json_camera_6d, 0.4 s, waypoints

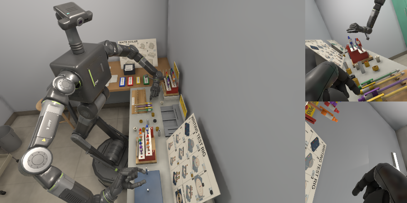R -42 323 680, 98 -12 -17, -5 -92 39, 9, tips 15 30 124, 16 64 125, 6 44 74, -10 41 66, -21 39 60. L -15 -24 1328, -26 95 16, -5 -18 98, 8, tips 15 -30 124, 15 -64 126, 6 -43 74, -10 -40 66, -21 -39 59. Base. Camera 928, -4 -74 -67
{"right": {"position": [-0.042, 0.323, 0.680], "rotation": [0.203, 0.376, 0.904, -0.046, -0.919, 0.392], "gripper": 0.009, "thumb": [0.015, 0.030, 0.124], "index": [0.016, 0.064, 0.125], "middle": [0.006, 0.044, 0.074], "ring": [-0.010, 0.041, 0.066], "little": [-0.021, 0.039, 0.060]}, "left": {"position": [-0.015, -0.024, 1.328], "rotation": [-0.963, -0.250, -0.095, -0.050, -0.181, 0.982], "gripper": 0.008, "thumb": [0.015, -0.030, 0.124], "index": [0.015, -0.064, 0.126], "middle": [0.006, -0.043, 0.074], "ring": [-0.010, -0.040, 0.066], "little": [-0.021, -0.039, 0.059]}, "base": [0.000, 0.000, 0.000]}

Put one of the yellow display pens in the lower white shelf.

{"right": {"position": [-0.042, 0.323, 0.679], "rotation": [0.203, 0.376, 0.904, -0.046, -0.919, 0.392], "gripper": 0.010, "thumb": [0.015, 0.030, 0.124], "index": [0.015, 0.065, 0.125], "middle": [0.006, 0.044, 0.073], "ring": [-0.010, 0.041, 0.066], "little": [-0.021, 0.039, 0.060]}, "left": {"position": [-0.021, 0.008, 1.338], "rotation": [-0.963, -0.253, -0.090, -0.044, -0.182, 0.982], "gripper": 0.008, "thumb": [0.015, -0.030, 0.124], "index": [0.015, -0.063, 0.126], "middle": [0.006, -0.044, 0.073], "ring": [-0.010, -0.041, 0.065], "little": [-0.021, -0.039, 0.060]}, "base": [0.000, 0.000, 0.000]}
